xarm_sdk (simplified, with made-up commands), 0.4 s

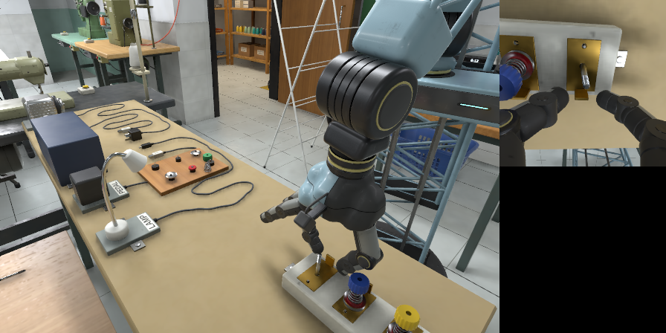R 642 42 64, -9 -5 -99, -17 -98 7, 30, tips 0 -28 176, 30 124 157, 0 26 178, -30 124 157. Camera 1019 171 438, -68 -55 -49, -63 78 0
arm.set_servo_cartesian([642.4, 42.4, 63.7, 176.0, 4.6, -10.3])
arm.set_gripper_position(169)
arm.move_thumb(0.0, -27.9, 176.0)
arm.move_index(30.3, 124.1, 157.3)
arm.move_middle(0.0, 25.7, 177.9)
arm.move_ring(-30.3, 124.1, 157.4)

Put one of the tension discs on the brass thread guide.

arm.set_servo_cartesian([637.7, 26.0, 111.9, 176.0, 4.6, -10.3])
arm.move_thumb(0.0, -28.7, 176.0)
arm.move_index(30.3, 124.4, 157.3)
arm.move_middle(0.0, 25.5, 178.6)
arm.move_ring(-30.3, 124.3, 157.3)
